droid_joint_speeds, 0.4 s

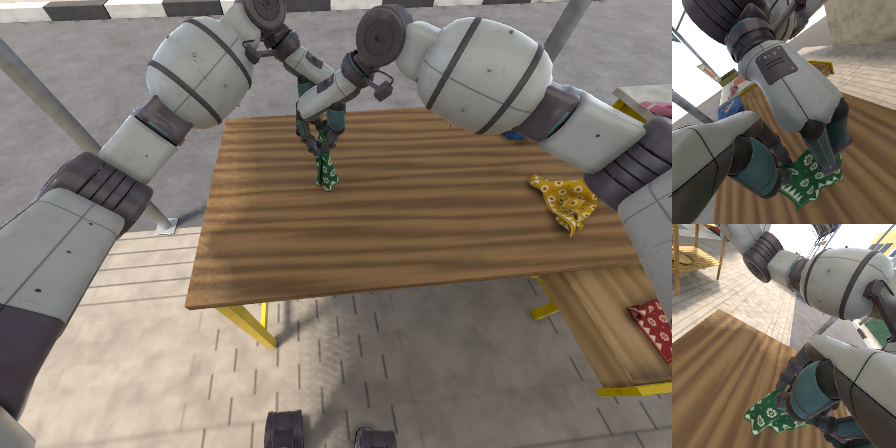R joints 97 34 -70 100 90 -67 -26, 694 32 997, 3 -1 -100, 7 100 -1, 0, tips 24 51 151, 30 71 155, 6 71 154. L joints 87 25 -48 79 88 -90 -48, 778 35 997, -4 1 -100, 7 100 0, 0, tips 22 -52 151, 31 -70 154, 6 -67 152. Torso joints 460. Base. Head 0 56. Camera 197 0 1406, 56 0 -83, 0 -100 0

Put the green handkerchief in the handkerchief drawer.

[0.00, 0.00, 0.00, 0.00, 0.00, 0.00, 0.00, 1.00, 0.000, 0.000, 0.000, 0.000, 0.000, 0.000, 0.000, 0.000, 0.000, 0.00, 0.00, 0.00, 0.00, 0.00, 0.00, 0.00, 1.00, 0.000, 0.000, 0.000, 0.000, 0.000, 0.000, 0.000, 0.000, 0.000, 0.000, -0.040, -0.134, 0.020, 0.00, 0.00]
